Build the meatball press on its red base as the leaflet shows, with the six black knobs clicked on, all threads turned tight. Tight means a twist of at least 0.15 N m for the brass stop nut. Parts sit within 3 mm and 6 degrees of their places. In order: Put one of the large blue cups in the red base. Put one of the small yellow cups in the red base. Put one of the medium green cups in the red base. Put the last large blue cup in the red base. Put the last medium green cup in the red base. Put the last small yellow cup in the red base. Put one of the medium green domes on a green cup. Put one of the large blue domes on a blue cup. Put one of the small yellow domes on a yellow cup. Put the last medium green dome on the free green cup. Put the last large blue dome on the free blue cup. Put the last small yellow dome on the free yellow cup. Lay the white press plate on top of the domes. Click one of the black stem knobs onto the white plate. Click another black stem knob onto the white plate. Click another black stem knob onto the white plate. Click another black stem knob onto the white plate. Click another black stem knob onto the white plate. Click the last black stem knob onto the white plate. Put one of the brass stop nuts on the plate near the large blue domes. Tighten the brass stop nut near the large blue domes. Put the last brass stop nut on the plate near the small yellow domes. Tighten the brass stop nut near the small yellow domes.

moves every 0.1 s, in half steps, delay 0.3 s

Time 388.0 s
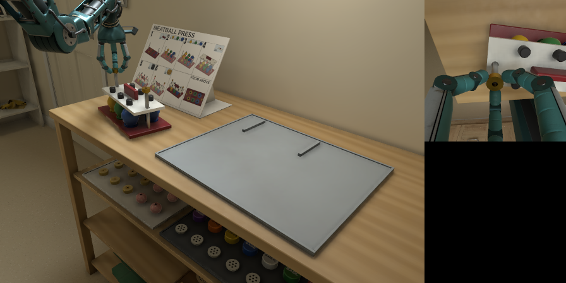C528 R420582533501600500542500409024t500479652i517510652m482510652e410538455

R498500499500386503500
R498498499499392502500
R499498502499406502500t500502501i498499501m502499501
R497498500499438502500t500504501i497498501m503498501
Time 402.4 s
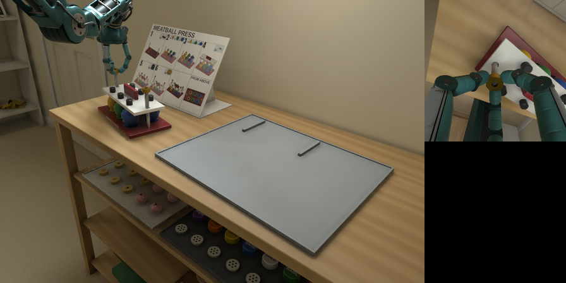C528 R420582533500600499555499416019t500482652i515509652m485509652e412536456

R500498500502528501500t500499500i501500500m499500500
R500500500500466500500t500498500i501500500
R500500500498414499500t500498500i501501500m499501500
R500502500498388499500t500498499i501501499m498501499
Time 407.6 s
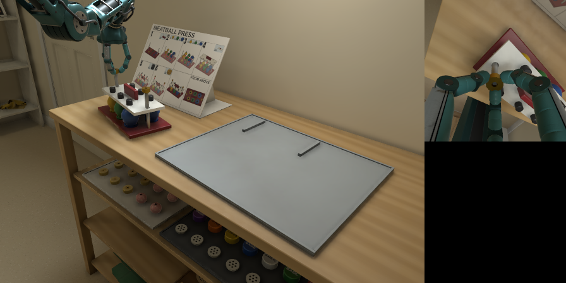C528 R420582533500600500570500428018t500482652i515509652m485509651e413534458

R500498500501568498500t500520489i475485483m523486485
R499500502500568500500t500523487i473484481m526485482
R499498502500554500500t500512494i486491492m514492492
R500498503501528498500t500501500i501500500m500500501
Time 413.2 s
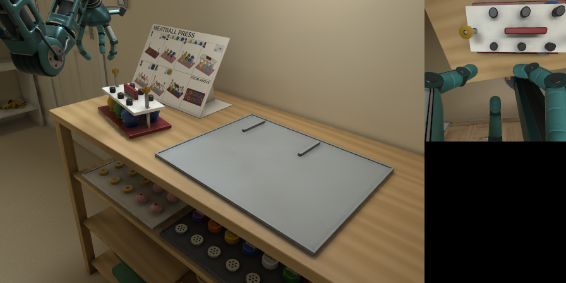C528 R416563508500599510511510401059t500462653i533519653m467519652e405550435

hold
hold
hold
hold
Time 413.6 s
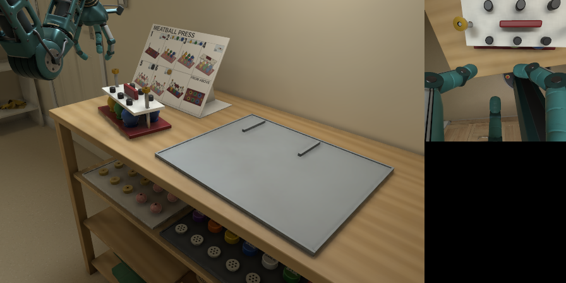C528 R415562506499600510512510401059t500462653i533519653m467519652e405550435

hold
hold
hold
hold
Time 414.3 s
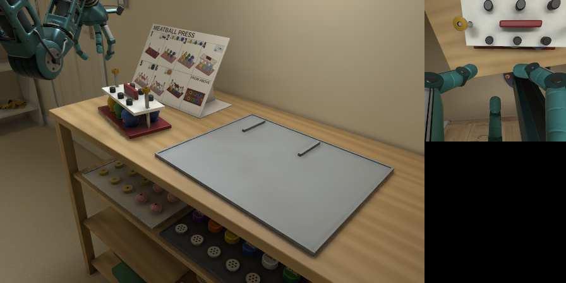C528 R415562506499600510512510401059t500462653i533519653m467519652e405550435

done
